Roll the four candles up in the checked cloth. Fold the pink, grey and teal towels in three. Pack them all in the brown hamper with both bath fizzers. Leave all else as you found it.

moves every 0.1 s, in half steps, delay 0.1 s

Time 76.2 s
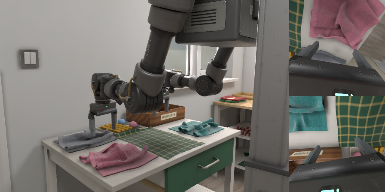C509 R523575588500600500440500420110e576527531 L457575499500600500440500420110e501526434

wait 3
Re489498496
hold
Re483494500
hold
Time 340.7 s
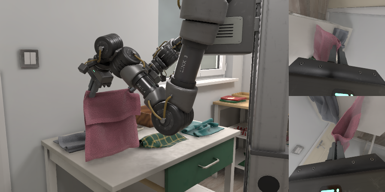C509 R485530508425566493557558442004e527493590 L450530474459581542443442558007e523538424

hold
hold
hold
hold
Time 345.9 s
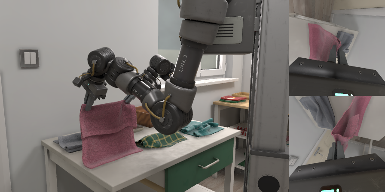C509 R480543510433574493561550439004e550520579 L445544477464586536439450561007e522538425

R477532530500508485500e559574381 L480526518491500490500
R475538531499508480500e532550388 L478532523489500489500
R473542530500508478500e505528407 L474536528489500489500
R474542528500508478500e485512436 L474538528489500489500
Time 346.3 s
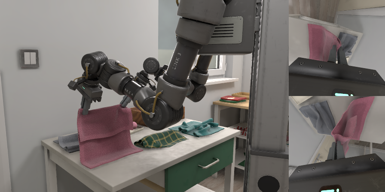C509 R475550515441581494564542436004e562536555 L441550481471591530436458564007e516536427

R474540528500508478500e472502456 L474536526489500489500
R476538527501506477500 L477536525489500489500
R476536527503506477500 L475536524490500492500
R477536525503506477500 L475538524490500492500
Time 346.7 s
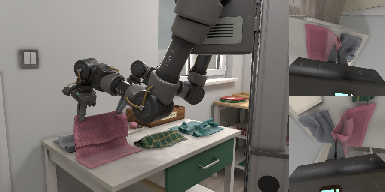C509 R470558521455589497567532433004e558537544 L435558487478595522433469567007e508532432

R481532520504506480500 L481532520492500493500
R488524514502504484500 L487522516495500496500
R494512509 L493512508497500497500
R499504502
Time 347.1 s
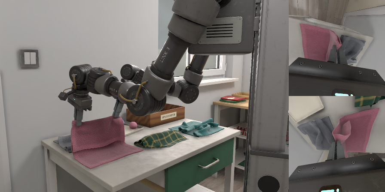C509 R466564525466594501568525431004e551536541 L431564491482597518432475569007e503528437

L501498498500500500500
hold
hold
hold
